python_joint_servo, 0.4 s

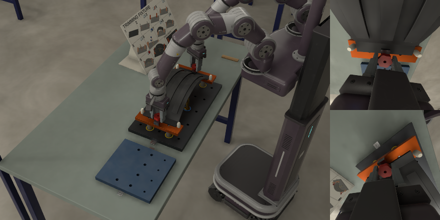R joints -45 52 24 64 0 39 145, 407 156 121, 0 0 -100, -98 18 0, 36. L joints 57 42 32 76 0 31 -138, 300 554 121, 0 -1 -100, -99 -16 0, 39. Torso joints 830. Base. Camera -531 1424 1320, 48 -53 -69, -74 -67 0
right.servo_j([-0.780, 0.914, 0.428, 1.114, 0.006, 0.684, 2.530])
right.gripper.move(0.036)
left.servo_j([0.990, 0.734, 0.556, 1.319, 0.003, 0.535, -2.404])
left.gripper.move(0.039)
torso.move(0.830)
base.move(0.000, 0.000, 0.000)

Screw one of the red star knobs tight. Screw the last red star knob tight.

right.servo_j([-0.780, 0.916, 0.425, 1.111, 0.007, 0.690, 2.566])
right.gripper.move(0.027)
left.servo_j([0.990, 0.737, 0.553, 1.316, 0.002, 0.541, -2.431])
left.gripper.move(0.026)
